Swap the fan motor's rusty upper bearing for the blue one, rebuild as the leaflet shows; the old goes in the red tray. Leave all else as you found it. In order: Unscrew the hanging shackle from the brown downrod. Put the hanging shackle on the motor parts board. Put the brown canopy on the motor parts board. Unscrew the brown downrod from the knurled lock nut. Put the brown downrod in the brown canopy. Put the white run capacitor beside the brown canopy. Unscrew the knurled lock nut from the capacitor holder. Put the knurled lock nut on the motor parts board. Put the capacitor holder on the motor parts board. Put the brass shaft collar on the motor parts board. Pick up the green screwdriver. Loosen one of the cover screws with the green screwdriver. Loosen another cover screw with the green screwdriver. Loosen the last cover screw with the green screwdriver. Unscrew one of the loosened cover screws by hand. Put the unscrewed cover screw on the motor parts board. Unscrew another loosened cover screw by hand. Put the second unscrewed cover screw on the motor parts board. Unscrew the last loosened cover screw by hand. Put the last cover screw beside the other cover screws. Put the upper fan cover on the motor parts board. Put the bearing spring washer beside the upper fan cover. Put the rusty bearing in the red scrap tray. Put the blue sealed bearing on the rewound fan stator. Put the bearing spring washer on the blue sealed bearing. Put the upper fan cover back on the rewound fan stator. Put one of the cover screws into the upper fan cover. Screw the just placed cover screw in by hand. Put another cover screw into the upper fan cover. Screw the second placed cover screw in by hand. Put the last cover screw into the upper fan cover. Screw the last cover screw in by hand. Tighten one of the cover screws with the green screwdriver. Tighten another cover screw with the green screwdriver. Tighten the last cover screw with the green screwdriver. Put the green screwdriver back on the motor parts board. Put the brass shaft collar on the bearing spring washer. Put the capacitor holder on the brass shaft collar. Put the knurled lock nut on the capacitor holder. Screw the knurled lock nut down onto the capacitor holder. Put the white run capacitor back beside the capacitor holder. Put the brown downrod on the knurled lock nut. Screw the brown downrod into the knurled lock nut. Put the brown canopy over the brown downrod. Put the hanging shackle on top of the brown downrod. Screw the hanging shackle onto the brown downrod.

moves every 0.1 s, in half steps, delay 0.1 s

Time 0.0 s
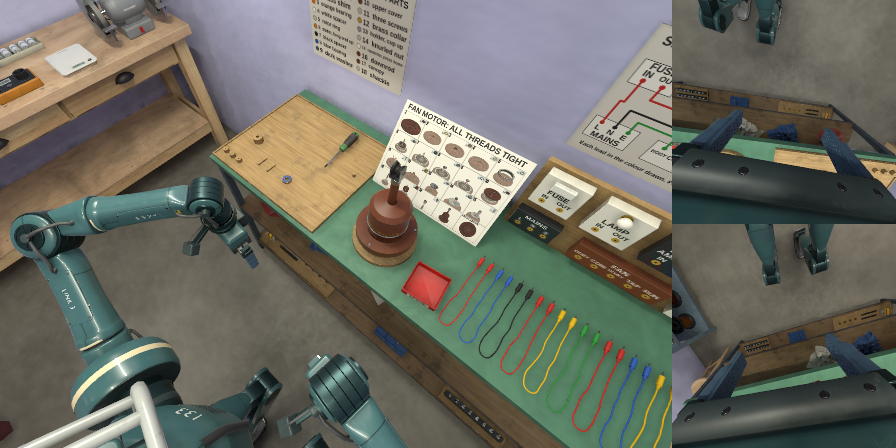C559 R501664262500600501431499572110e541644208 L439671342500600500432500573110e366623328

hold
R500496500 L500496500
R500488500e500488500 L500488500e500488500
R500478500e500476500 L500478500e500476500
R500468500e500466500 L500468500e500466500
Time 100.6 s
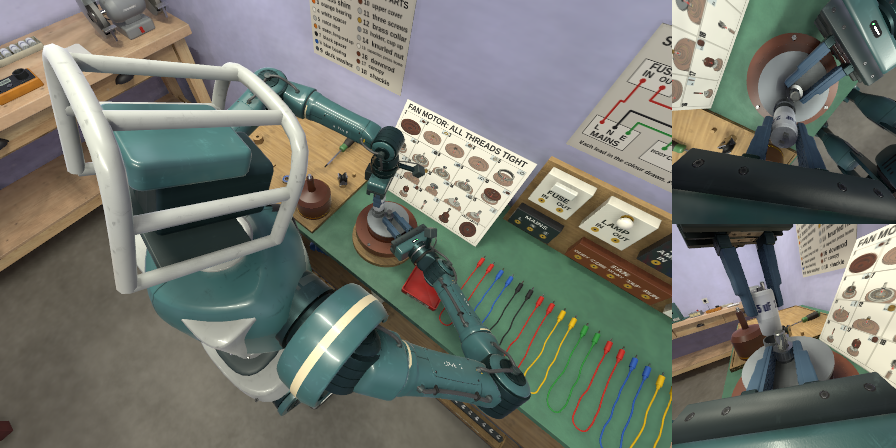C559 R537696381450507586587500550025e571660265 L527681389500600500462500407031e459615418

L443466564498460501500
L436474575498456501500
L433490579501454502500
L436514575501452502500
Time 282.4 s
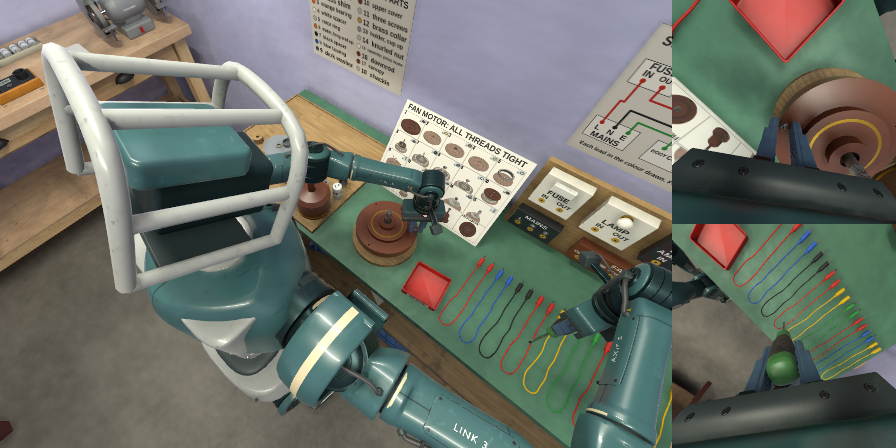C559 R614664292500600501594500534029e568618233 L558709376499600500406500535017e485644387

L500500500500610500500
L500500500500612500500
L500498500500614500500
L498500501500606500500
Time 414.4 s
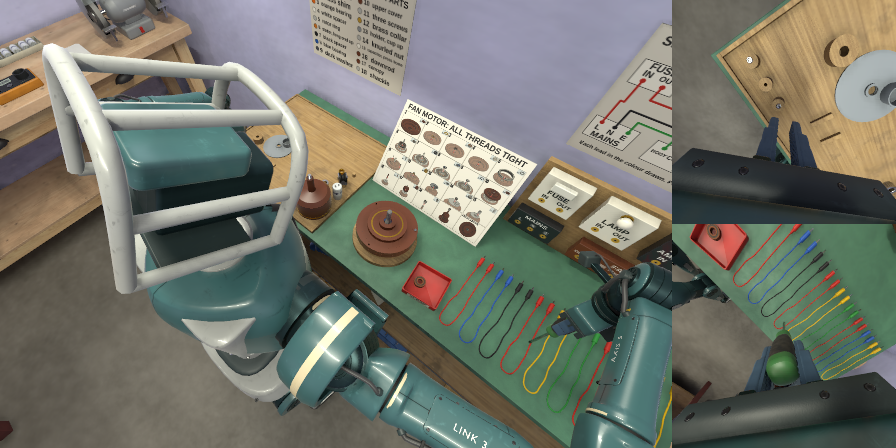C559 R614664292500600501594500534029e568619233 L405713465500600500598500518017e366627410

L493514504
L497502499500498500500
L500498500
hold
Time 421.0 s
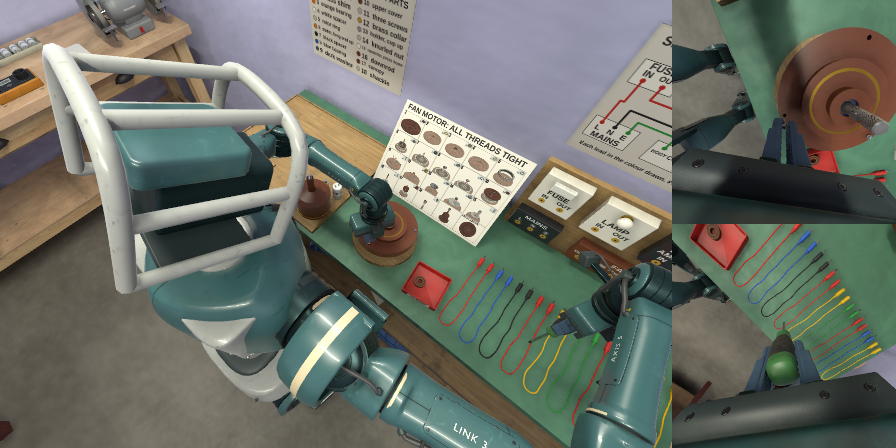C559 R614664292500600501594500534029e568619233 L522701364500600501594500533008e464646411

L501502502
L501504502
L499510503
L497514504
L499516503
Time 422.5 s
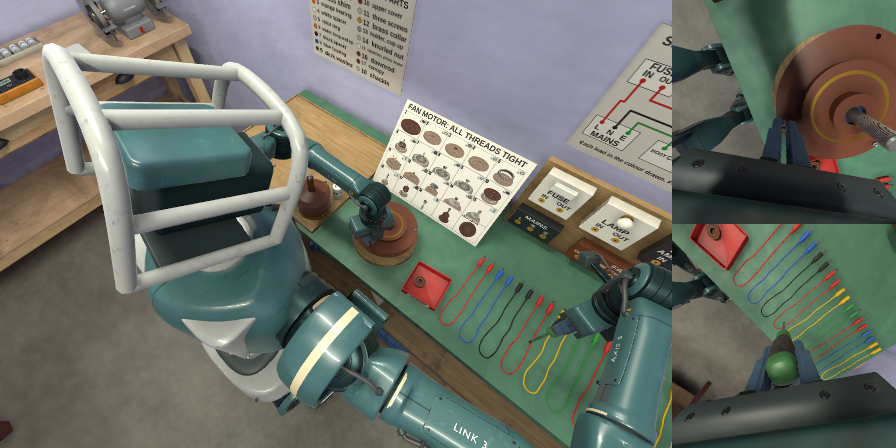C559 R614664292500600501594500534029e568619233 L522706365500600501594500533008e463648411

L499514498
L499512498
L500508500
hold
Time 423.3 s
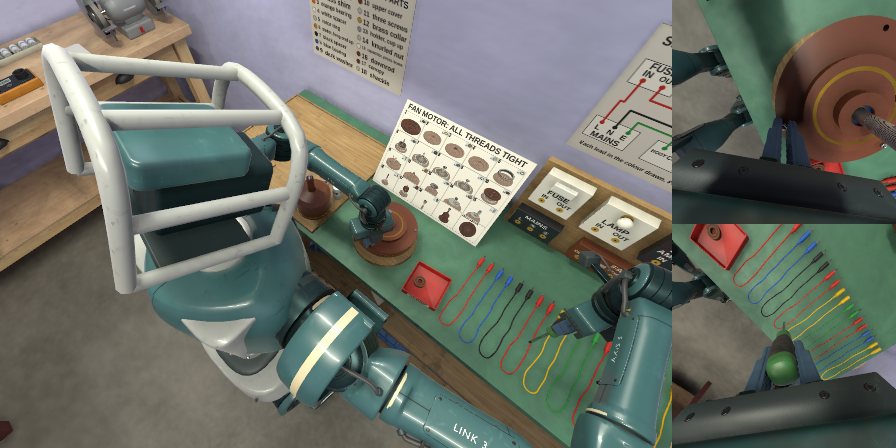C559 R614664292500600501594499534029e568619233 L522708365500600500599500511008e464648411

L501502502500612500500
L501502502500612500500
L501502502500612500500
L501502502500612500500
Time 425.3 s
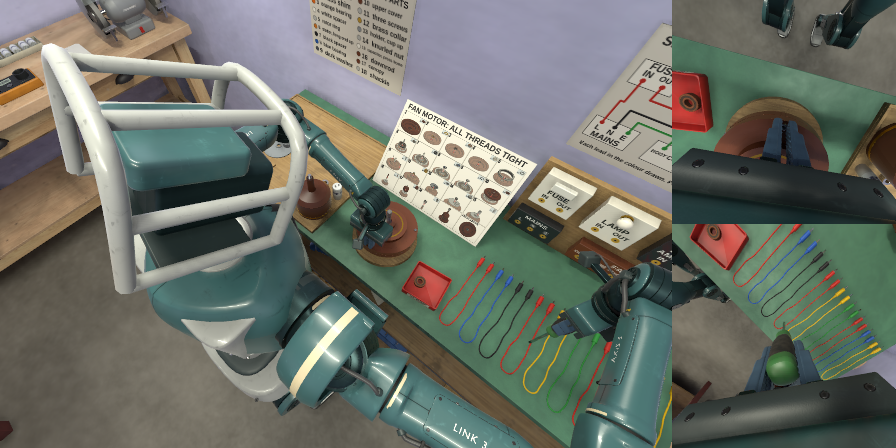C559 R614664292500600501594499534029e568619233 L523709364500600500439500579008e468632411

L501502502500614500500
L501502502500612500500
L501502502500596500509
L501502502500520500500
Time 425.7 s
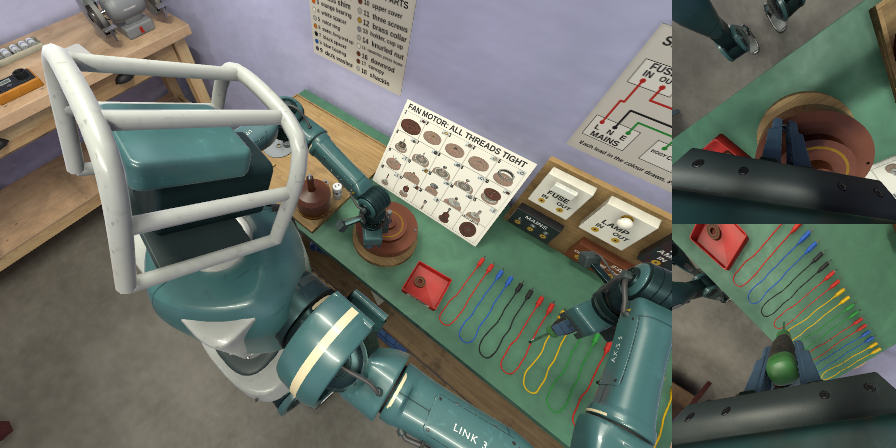C559 R614664292500600501594499534029e568619233 L523709364500600500525500597011e469631411

L500500500500436500500
L502498499500396500500e500500500
L502500499500386500500
L502500499502388499500
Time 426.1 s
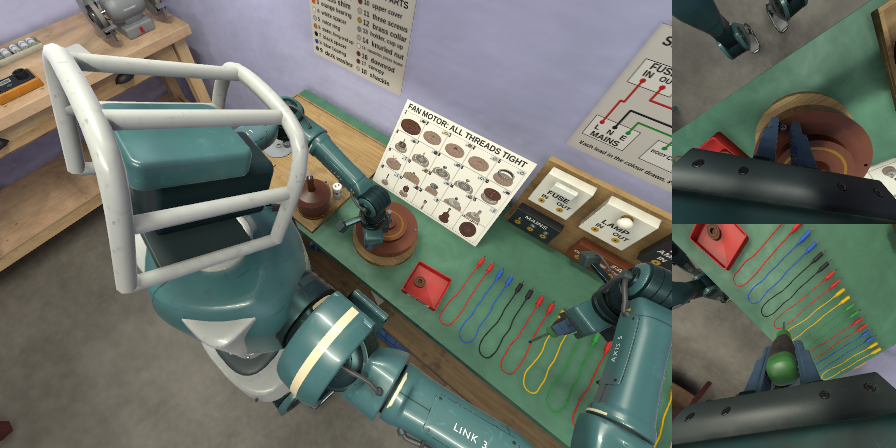C559 R614664292500600501594500534029e568619233 L523709364500600500473500596017e469631411

L500500500500390500500
L499500498500388500500
L500500500500386500500
L500500500500388500500
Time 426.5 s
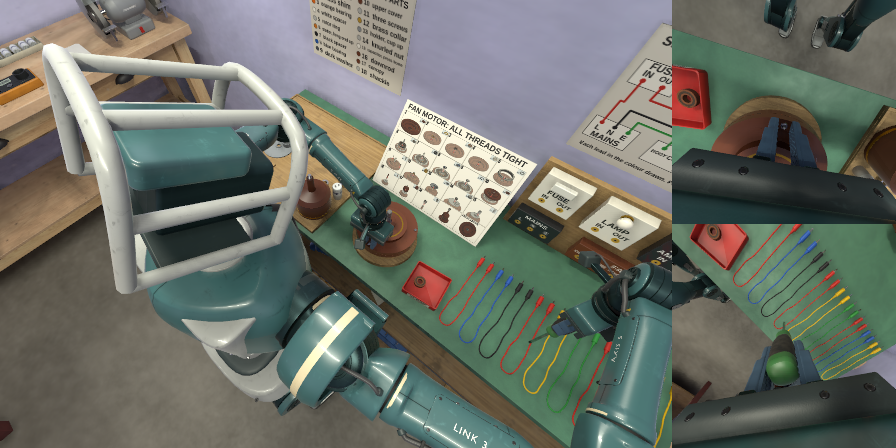C559 R614664292500600501594499534029e568619233 L523709364500600501411499545017e468633411

L501500502500388500500
L500500500500386500500
L500500500500388500500
L501500502502390499500
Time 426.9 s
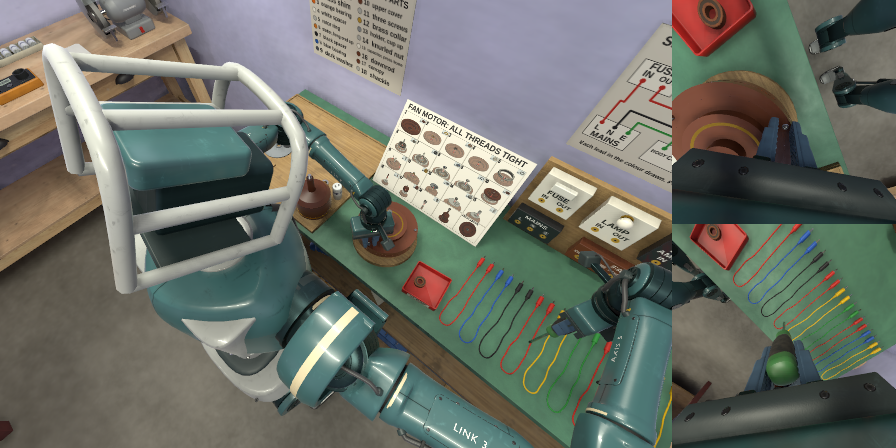C559 R614664292500600501594499534029e568619233 L523709365500600500407500464017e467636411

L501500502502386499500
L500500500500386500500
L500500500500388500500
L500500500500388500500e495506503
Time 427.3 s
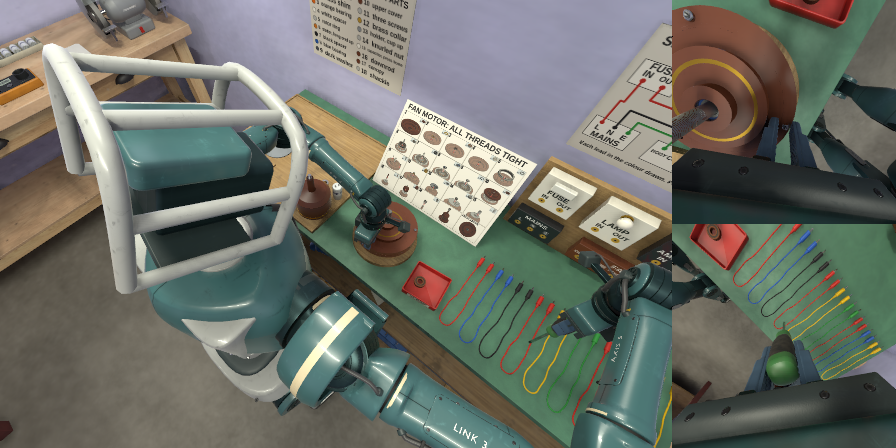C559 R614664292500600501594499534029e568619233 L523709365500600500465500406017e466639411

L498500501500388500500
L498500501500388500500
L500500500500388500500
L500500500500388500500
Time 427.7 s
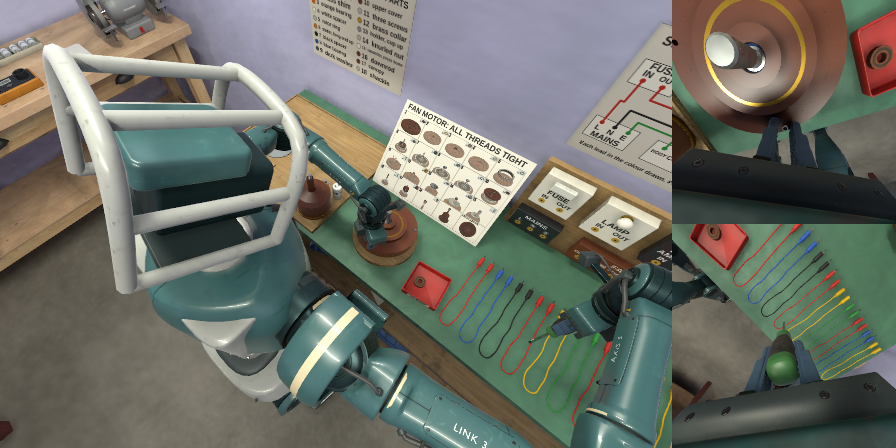C559 R614664292500600501594500534029e568619233 L523709365500600500545500411017e465642411

L498502501500388500500
L499500498500388500500
L500500500501388502500
L500500500500388500500
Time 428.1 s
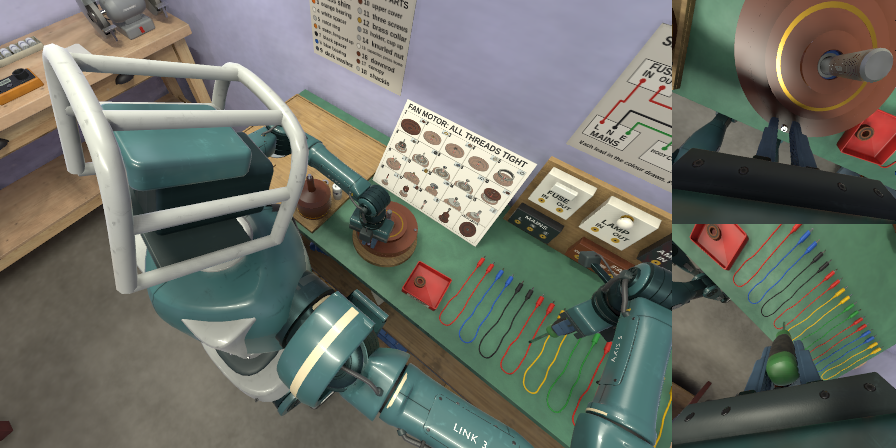C559 R614664292500600501594499534029e568619233 L523709365500600500599500484017e464646411

L498500501502402499490
L499500498500480500500
L500500500500564500500
L502500499500606500497
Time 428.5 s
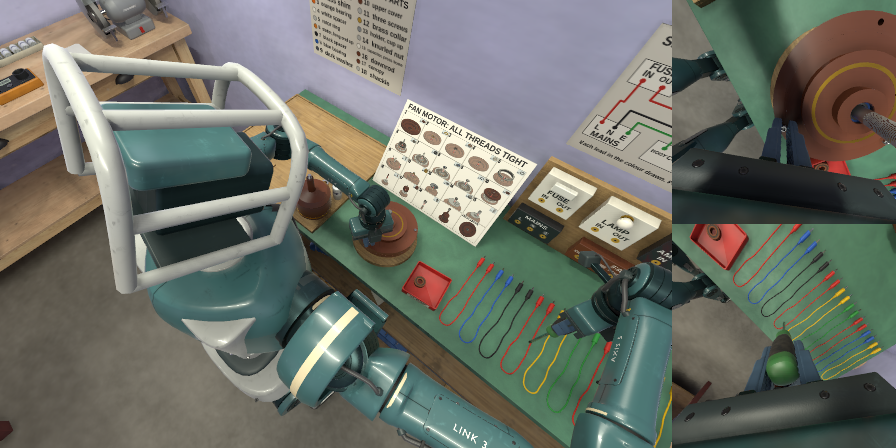C559 R614664292500600501594499534029e568619233 L522709365500600500599500511008e463647411

L500500500500614500500
L500500500500612500500
L500500500500612500500
L500500500500612500500
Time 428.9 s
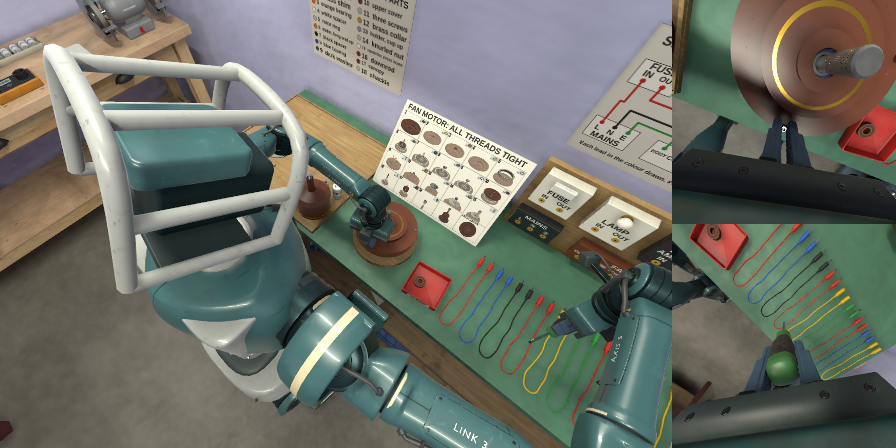C559 R614664292500600501594500534029e568619233 L523709365500600500575500434008e465643411

L498500501500612500500
L498500501500612500500
L498500501503612501500
L498500501502614499500
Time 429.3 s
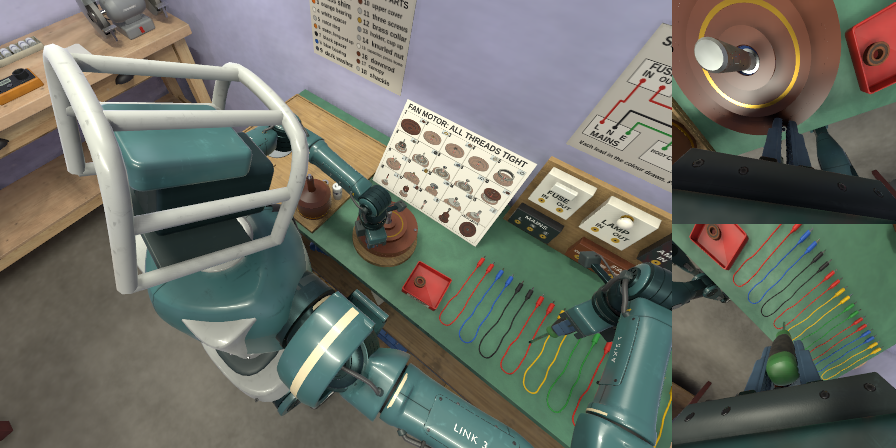C559 R614664292500600501594500534029e568619233 L523709364500600500502500400008e466640411

L497500504500614500500
L497500504501614502500
L497500504503612501500
L498500505502612499500
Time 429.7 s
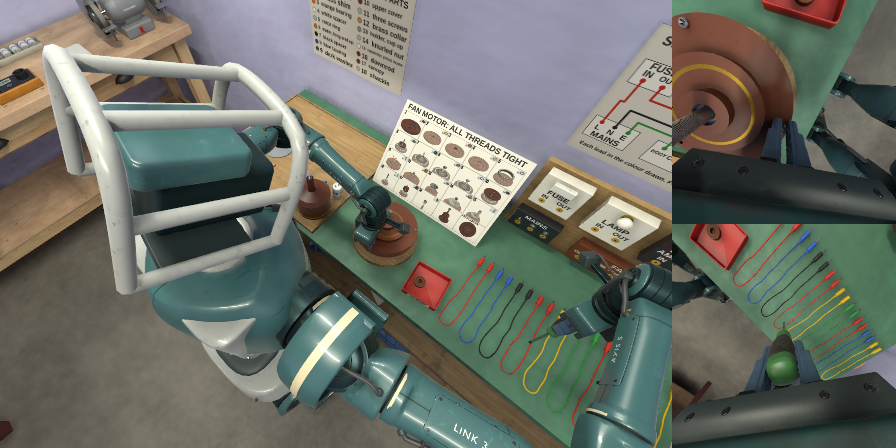C559 R614664292500600501594500534029e568619233 L523709364500600500427500432008e467637411

L498500505500612500500
L500500504501612502500
L501500506503614501500
L501500506502614499500
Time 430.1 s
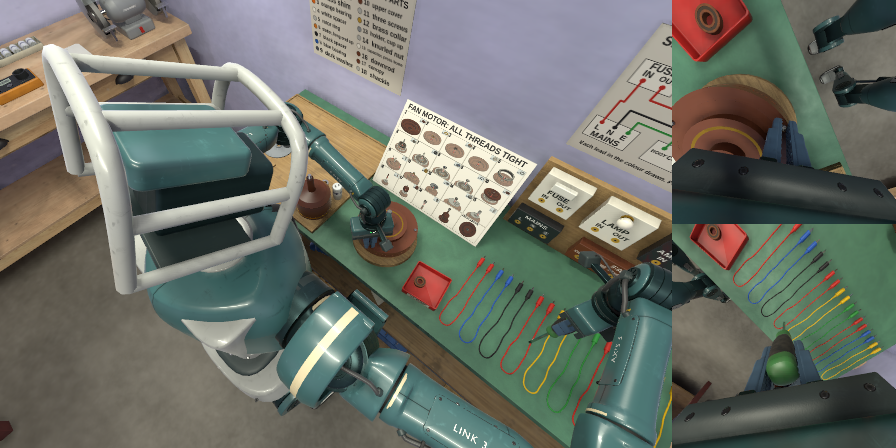C559 R614664292500600501594499534029e568619233 L523709364500600500402500519008e468634411

L501500506502612499500
L503500505502610499500
L503500505502612499500
L503500505499612498500
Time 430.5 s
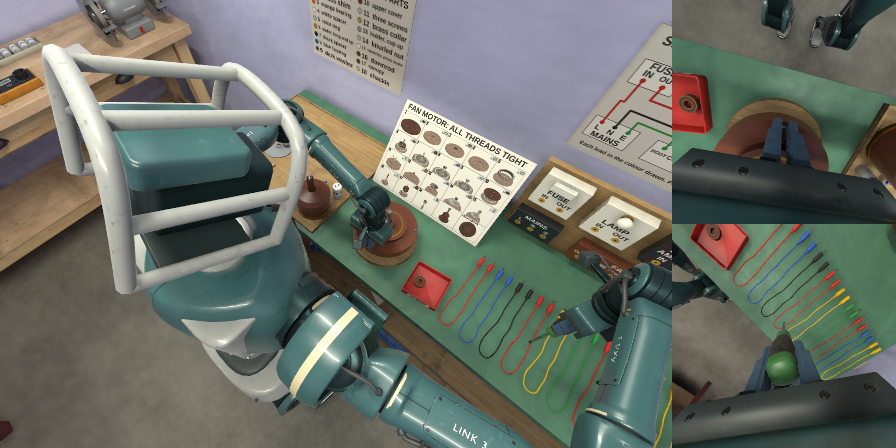C559 R614664292500600501594499534029e568619233 L522709364499600500439500579008e468632411

L505500504499612498500
L504500503502612499500
L504500503502606499500
L504500503501566497500
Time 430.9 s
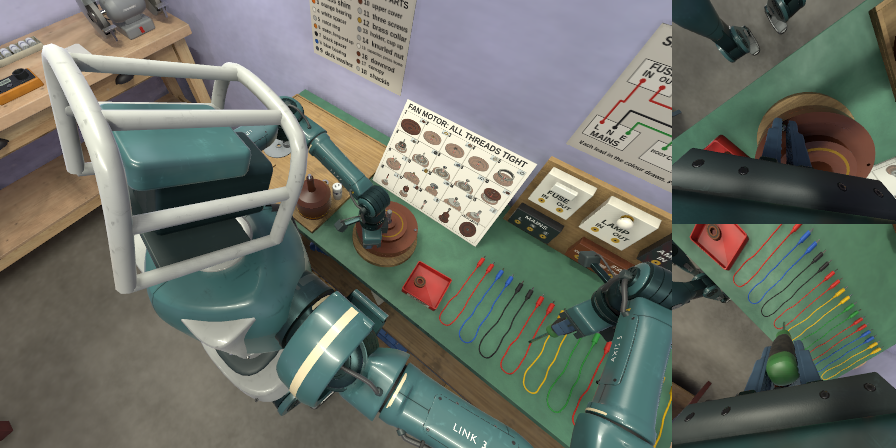C559 R614664292500600501594499534029e568619233 L522709364499600500518500598008e469631411

hold
hold
L504500500500500500500
hold
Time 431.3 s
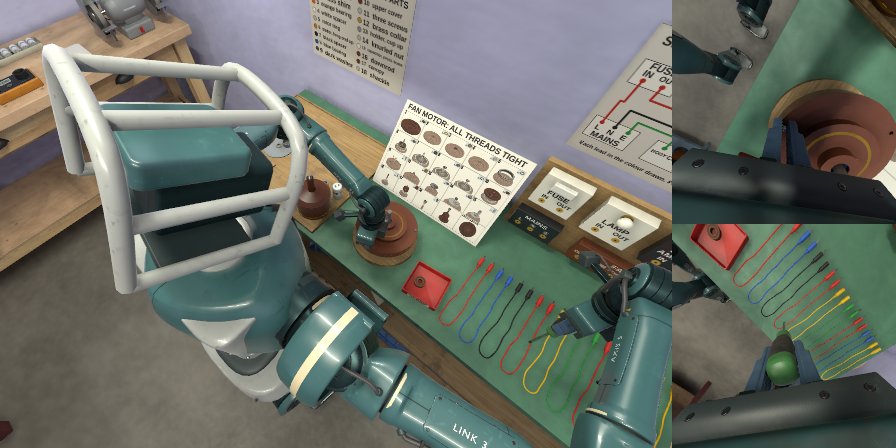C559 R614664292500600501594499534029e568619233 L522709364500600500537500593008e469630411

hold
L504500500501452497509
L504500500501406497500e500500500
L502500499500386500500
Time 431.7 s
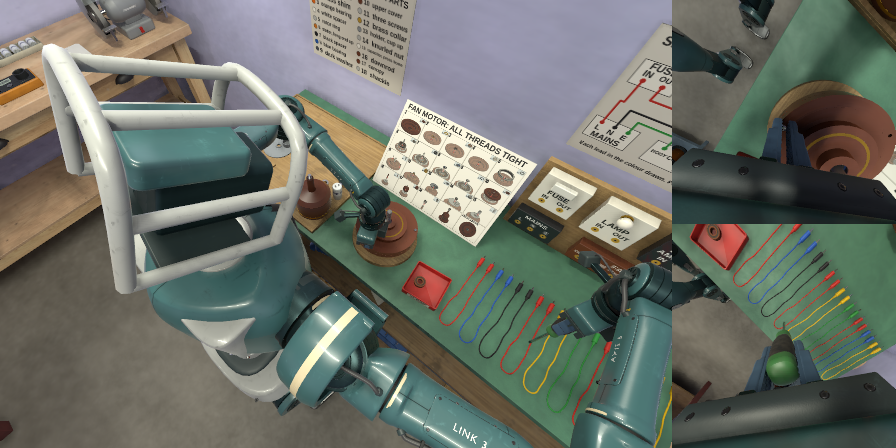C559 R614664292500600501594499534029e568619233 L523709364500600501515499599015e469630411

L500500500500388500500
L500500500500388500500
L500500500500388500500
L502500499500386500500
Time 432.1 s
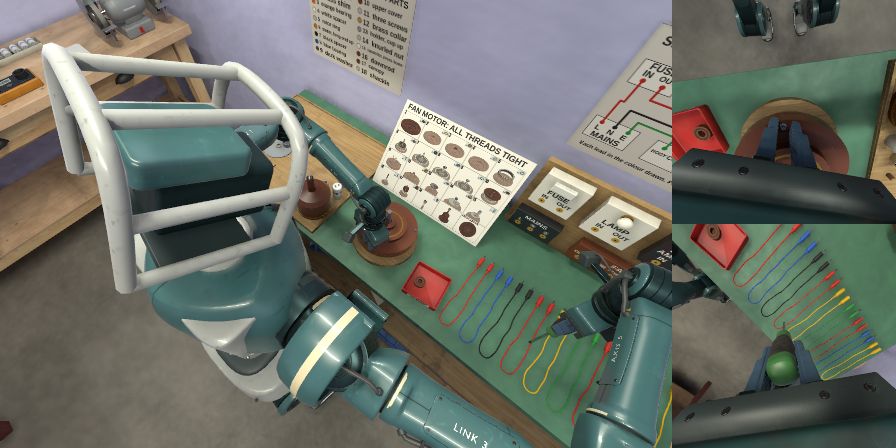C559 R614664292500600501594500534029e568618233 L523709364500600501437499577017e468632411

L502500499500388500500
L501500502500388500500
L501500502500388500500
L500500500500388500500
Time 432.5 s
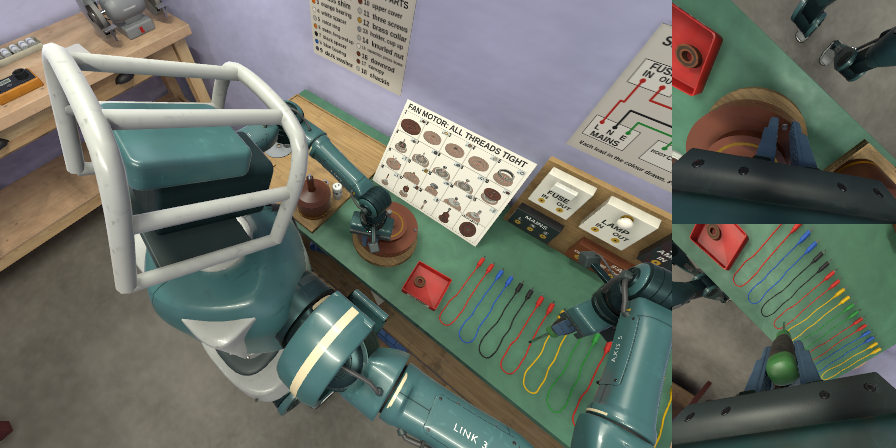C559 R614664292500600501594500534029e568618233 L523709364500600500400500494017e468635411

L500500500502388499500
L500500500502388499500e498504501
L500500500500386500500
L501500502500390500500
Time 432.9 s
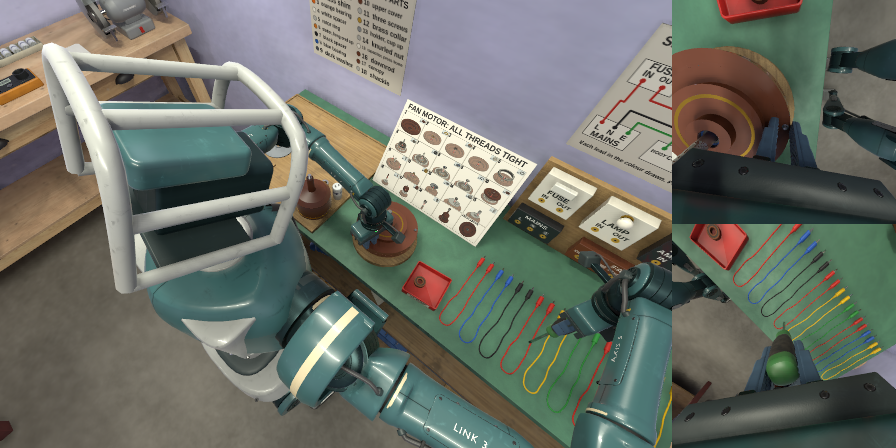C559 R614664292500600501594500534029e568619233 L523709365500600501430500429017e467637411

L499500503500388500500
L498500501500388500500
L500500500500388500500
L500500500500388500500
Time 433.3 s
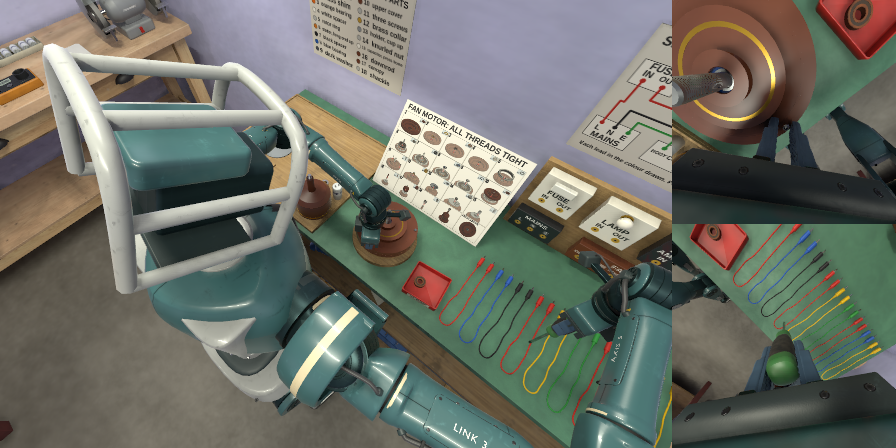C559 R614664292500600501594499534029e568619233 L523709365500600500505500400017e466640411

L500500500502388499500
L497500499502388499500
L498500501500386500500
L500500500500386500500
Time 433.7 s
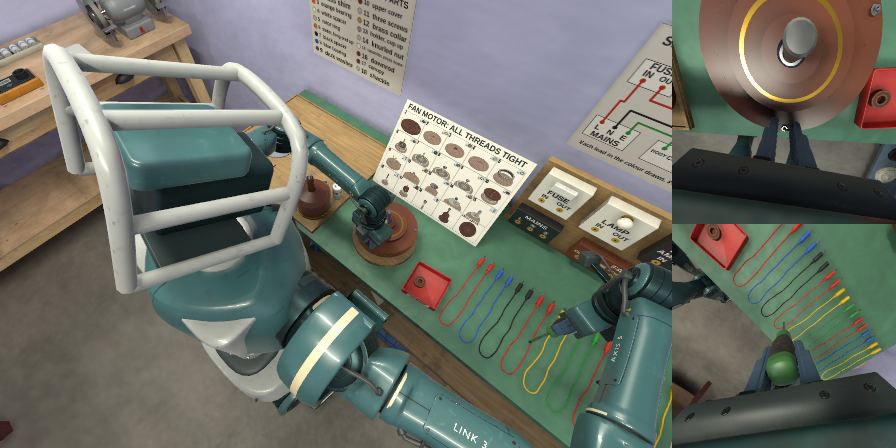C559 R614664292500600501594499534029e568619233 L523709365500600501577500437017e464644411

L500502500500388500500
L499500498500388500500e496514497
L498500501500402500489
L500500500500480500500
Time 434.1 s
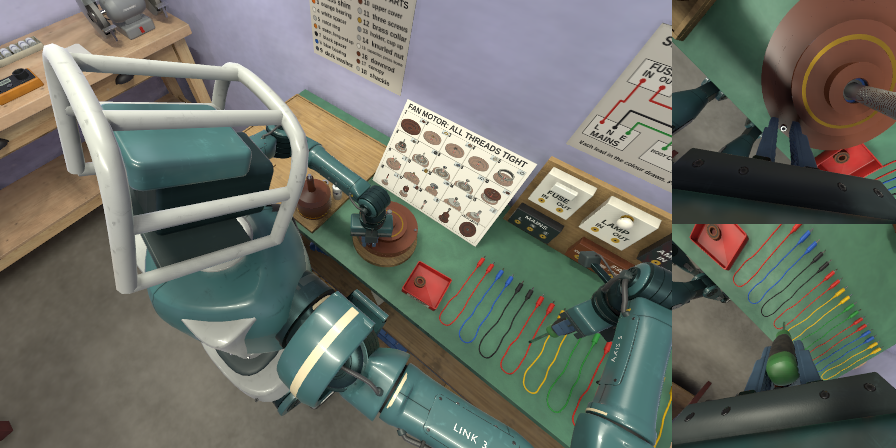C559 R614664292500600501594499534029e568619233 L522709365500600501598500522012e463648411

L500500500500566500500
L500500500500604500500
L500500500500612500500
L500500500500614500497
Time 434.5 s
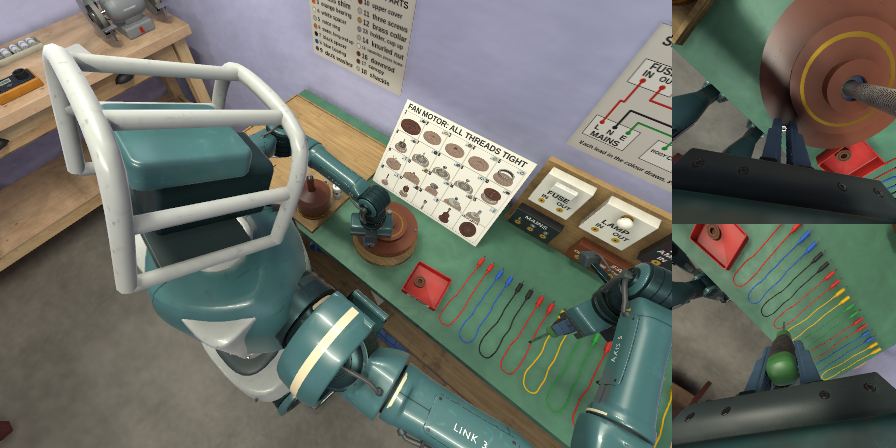C559 R614664292500600501594500534029e568619233 L523709365500600500596500470008e464645411

L500500500500612500500
L500500500500612500500
L498500501500612500500
L498500501500612500500
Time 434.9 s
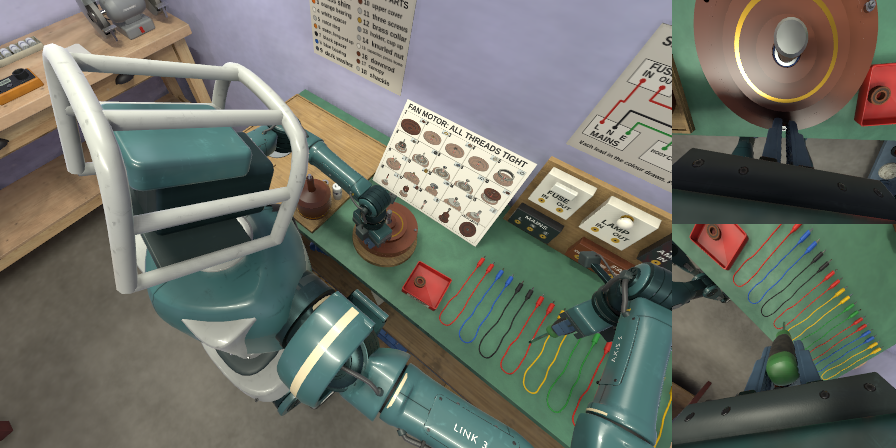C559 R614664292500600501594500534029e568619233 L523709365500600500532500405007e466641411

L499500503502612499500
L499500503502614499500
L499500503501612502500
L499500503501610502500
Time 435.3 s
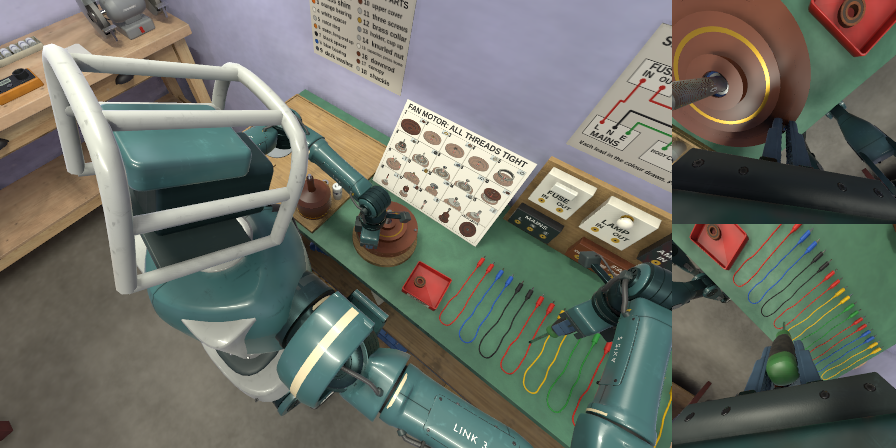C559 R614664292500600501594499534029e568619233 L523709364500600500452500412007e467638411

L499500503502614499500
L500500504502612499500
L500500504502612499500
L500500504500612500500
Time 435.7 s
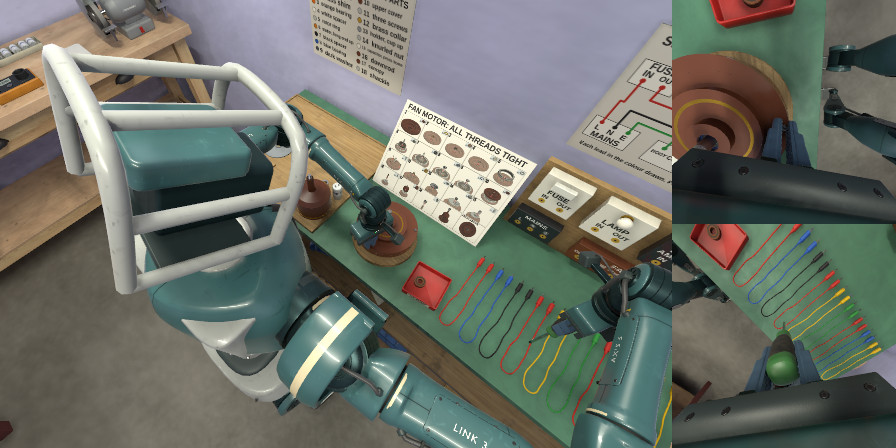C559 R614664292500600501594499534029e568619233 L523709364500600500405500467007e467635411

L500500504500612500500
L500500504502612499500
L502500504502612499500
L502500504502614499500
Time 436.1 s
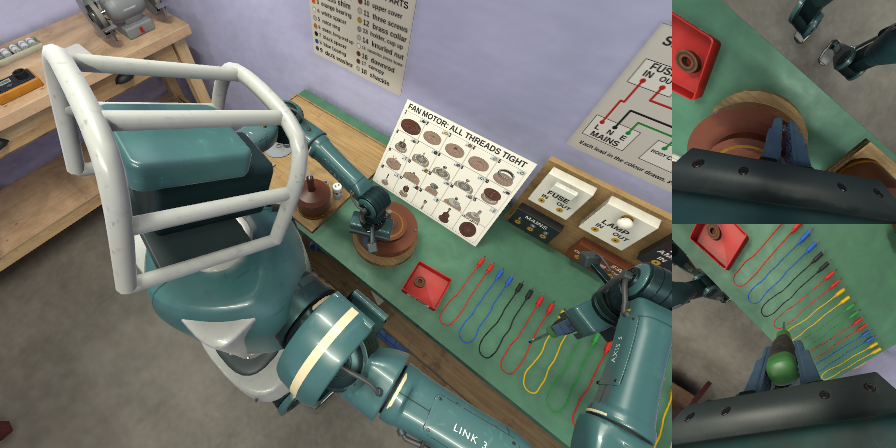C559 R614664292500600501594499534029e568619233 L522709364500600500412500548007e468633411

L502500504502612499500
L502500504502612499500
L502500504500612500500
L504500503500612500500
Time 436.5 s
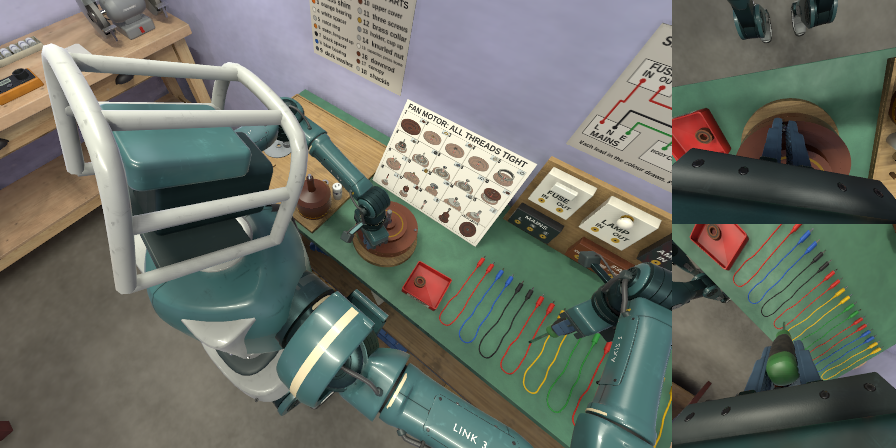C559 R614664292500600501594499534029e568619233 L522709364499600500487500599007e469631411

L504500503499598498509
L503500501501520497500
L502500499502438499500
L501498497500396500500e500500500
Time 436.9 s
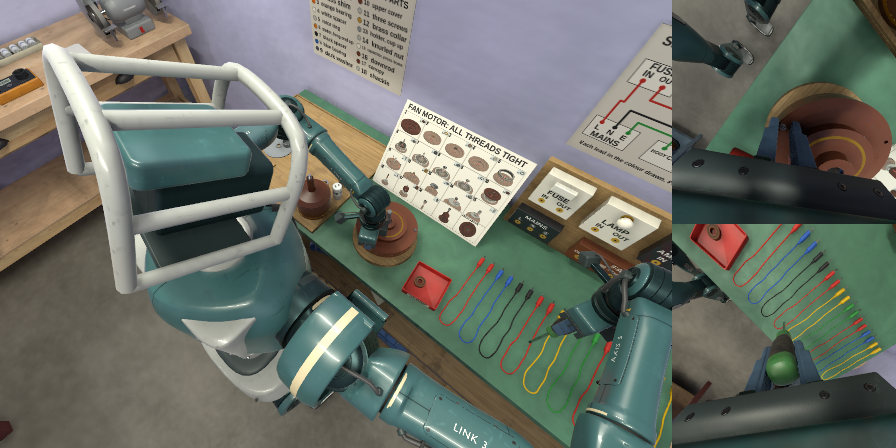C559 R614664292500600501594500534029e568619233 L523709365500600501514499599016e469631411

L500498500500386500500
L501500502500388500500
L500502500500388500500
L500500500500386500500
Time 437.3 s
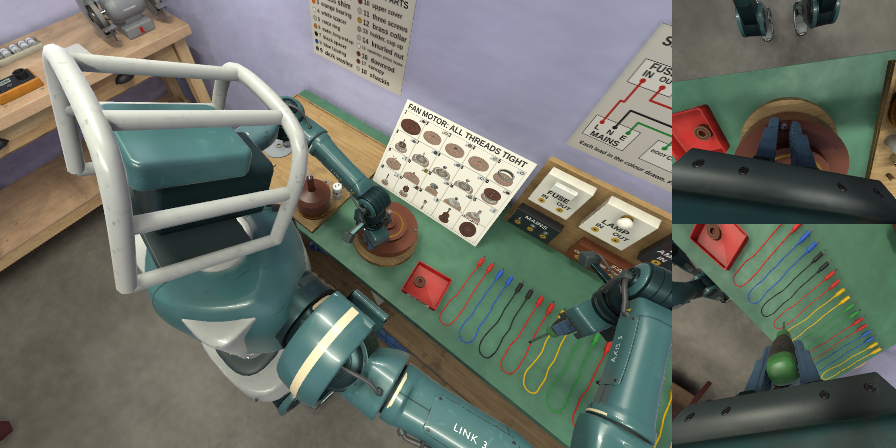C559 R614664292500600501594500534029e568619233 L523709364500600501437500578016e468632411

L502500499500386500500
L503500501500388500500
L501500502500386500500
L500500500500388500500
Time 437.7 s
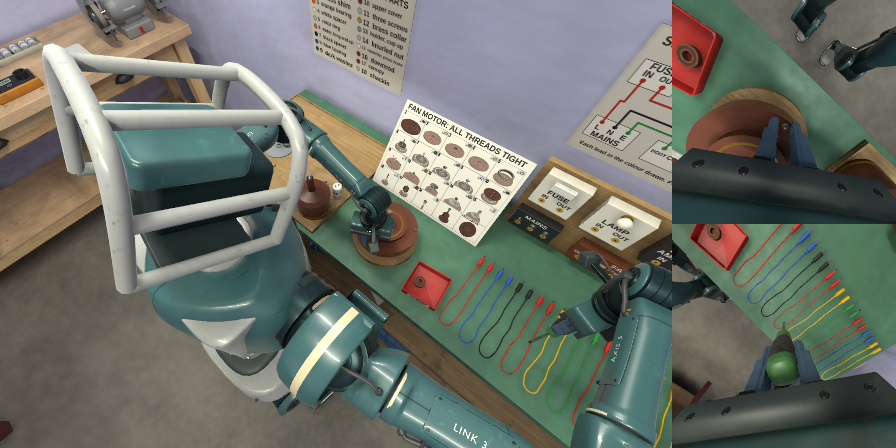C559 R614664292500600501594499534029e568619233 L523709365500600500400500505016e468634411

L500500500500388500500
L500500500502386499500
L500500500502388499500
L500500500500388500500
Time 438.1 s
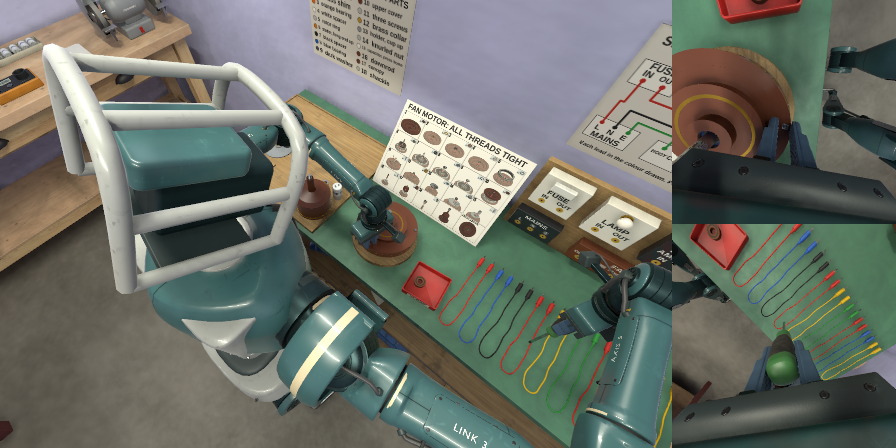C559 R614664292500600501594500534029e568619233 L523709364500600501437500422016e467637411

L499500503500388500500e495508503
L499500503500390500500
L500500500500388500500
L499500498500386500500
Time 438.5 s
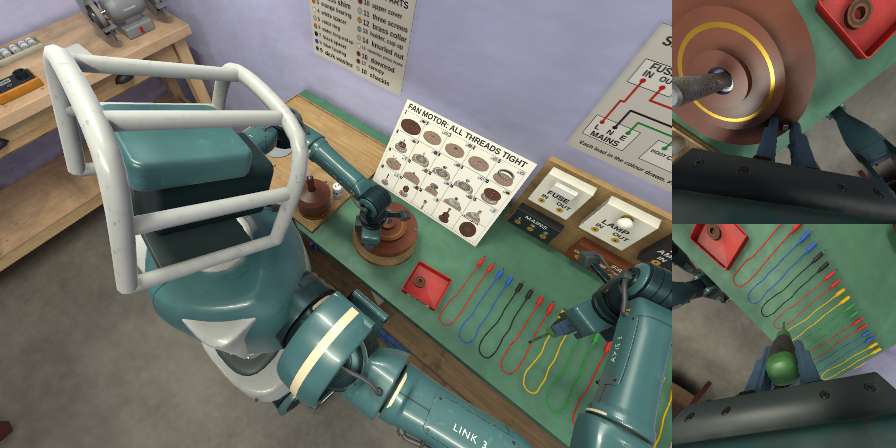C559 R614664292500600501594500534029e568619233 L523709365500600500505500400016e466640411

L498500501500386500500
L500500500502390499500
L498502501502388499500
L499500498500388500500
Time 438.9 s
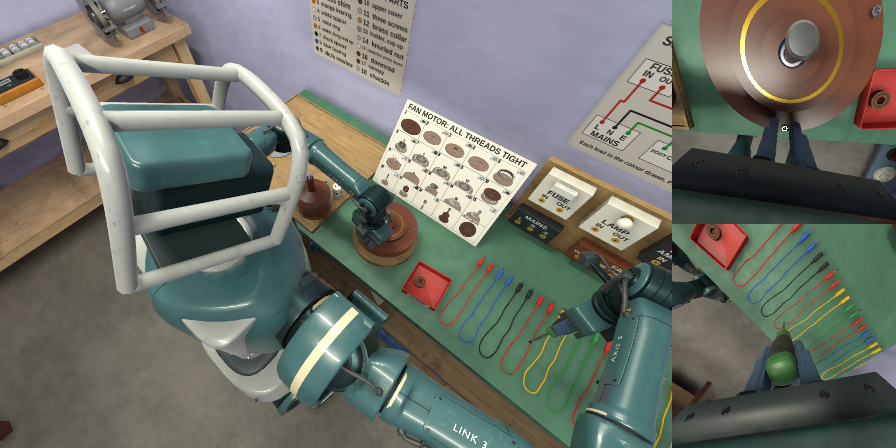C559 R614664292500600501594499534029e568619233 L523709365500600501577501436016e465644411

L498500501500386500500
L500500500500388500500e496514497
L500500500500394500500
L500500500500432500500
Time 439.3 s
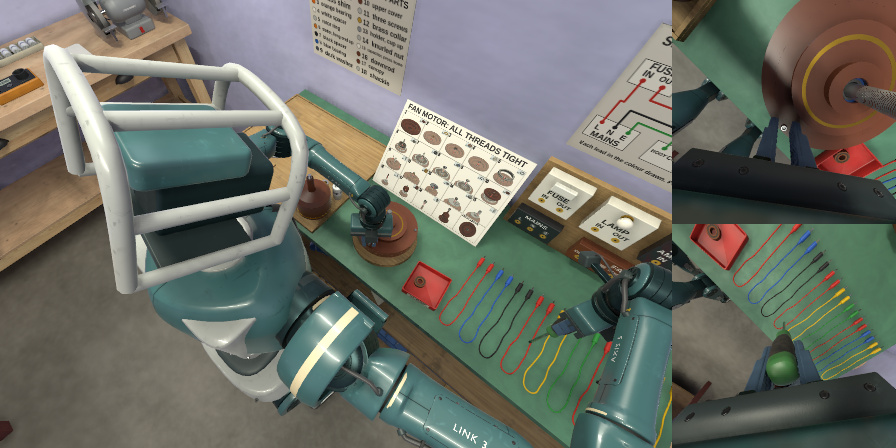C559 R614664292500600501594499534029e568619233 L523709365500600501597500524016e464647411

hold
hold
L500500500500500500500
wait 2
L500500500500548500490
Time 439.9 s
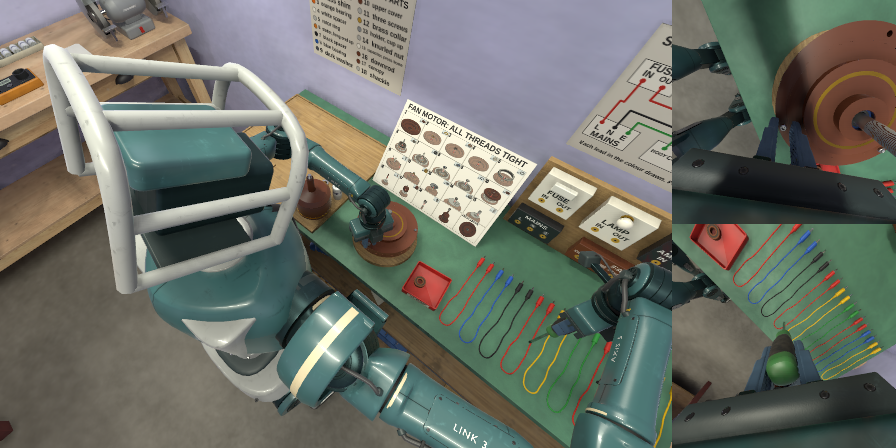C559 R614664292500600501594500534029e568619233 L522709365500600500594500534016e463648411

L500500500500594500500
L502500499500612500500
L500500500500610500500
L500498500500612500500
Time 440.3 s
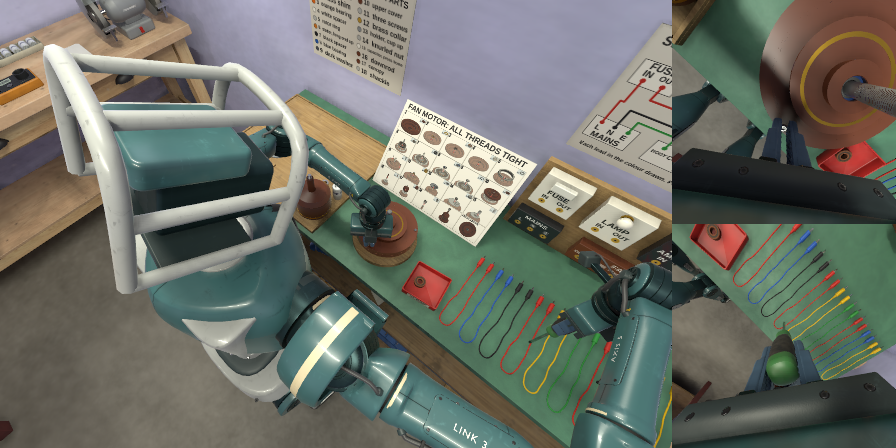C559 R614664292500600501594500534029e568619233 L523709365500600501592500461008e465644411

L500498500500612500497
L500498500500614500500
L498498501500614500500
L498498501500612500500
